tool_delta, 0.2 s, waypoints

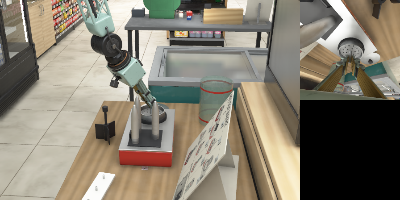R 0 636 1376, 46 83 32, -58 0 82, 11. Camera 774, 0 41 91, 100 1 0

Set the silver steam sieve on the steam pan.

R501500501500501500521
